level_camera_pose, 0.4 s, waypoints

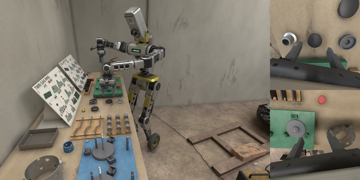R -338 366 1554, 0 100 0, -42 0 91, 66. L -199 497 1068, 0 100 0, -99 0 11, 71. Base. Camera 571, 0 40 92, 100 -1 0
R415591639500600500458500591066 L450624517500600500401500511071 B500500500

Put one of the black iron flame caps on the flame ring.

L451639517
